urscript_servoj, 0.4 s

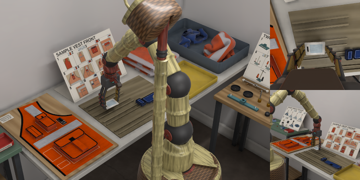R joints 6 8 30 98 0 40 -2, 568 -56 73, 7 -1 -100, -7 -100 0, 79. Torso joints 116. Base. Camera -856 1086 1450, 60 -55 -58, -68 -74 1
servoj([0.1031, 0.1309, 0.5292, 1.7101, -0.0036, 0.6997, -0.0274])
rq_move(102)
set_torso([0.116])
set_base([0.000, 0.000, 0.0000])

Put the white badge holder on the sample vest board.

servoj([-0.0698, -0.1247, 0.6033, 1.9333, 0.0036, 0.3386, 0.4359])
rq_move(121)
